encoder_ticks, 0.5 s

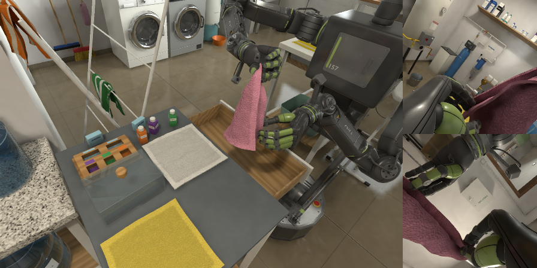R joints 106 53 -111 109 59 23 -59, 544 -53 1222, 85 50 17, -50 86 -1, 0, tips 18 40 125, 21 51 126, 8 51 127, -12 47 121, -27 49 109. L joints 32 11 -48 117 -29 -72 127, 549 -2 1083, 75 -63 -23, -66 -75 -9, 23, tips 15 -28 124, 21 -66 125, 4 -66 125, -13 -67 122, -28 -69 109. Torso joints 448. Base. Camera 982 231 1495, -48 -53 -70, -78 62 6
3256,2650,788,3290,2717,2305,1380,0,18,40,125,21,51,126,8,51,127,-12,47,121,-27,49,109,2408,2171,1504,3378,1715,1226,3488,23,15,-28,124,21,-66,125,4,-66,125,-13,-67,122,-28,-69,109,448,0,0,2048

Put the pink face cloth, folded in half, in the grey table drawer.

3255,2650,788,3289,2717,2306,1379,0,20,79,104,19,27,114,5,38,119,-12,47,121,-28,49,109,2432,2049,1420,3242,1447,1060,3584,24,15,-27,125,21,-66,125,4,-66,125,-13,-67,122,-28,-69,109,448,0,0,2048
